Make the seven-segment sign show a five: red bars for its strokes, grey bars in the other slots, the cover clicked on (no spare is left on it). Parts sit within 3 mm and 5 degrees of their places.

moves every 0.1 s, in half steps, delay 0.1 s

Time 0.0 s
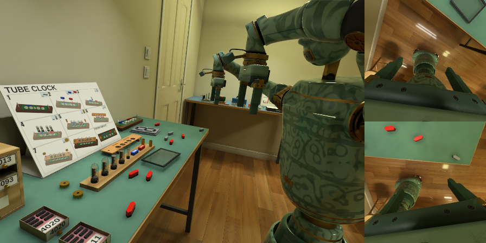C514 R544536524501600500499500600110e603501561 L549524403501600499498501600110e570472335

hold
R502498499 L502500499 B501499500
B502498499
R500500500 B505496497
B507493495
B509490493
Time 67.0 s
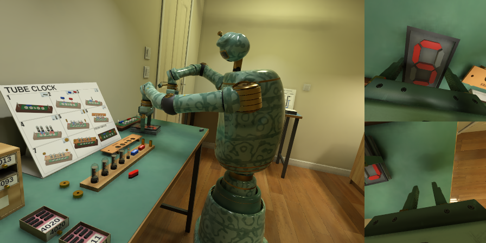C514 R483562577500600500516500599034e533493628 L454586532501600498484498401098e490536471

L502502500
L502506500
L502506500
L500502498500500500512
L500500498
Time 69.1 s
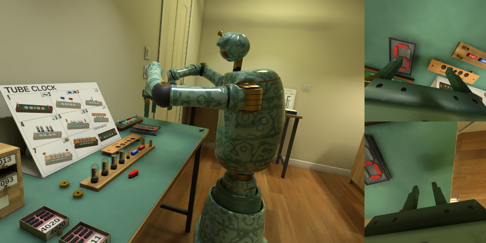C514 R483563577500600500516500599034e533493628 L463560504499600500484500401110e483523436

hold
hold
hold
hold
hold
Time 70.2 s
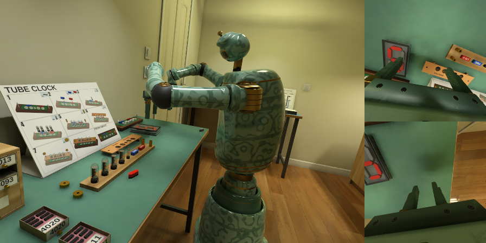C514 R483563577500600500516500599034e533493628 L464560501500600500484500401110e483523434

done
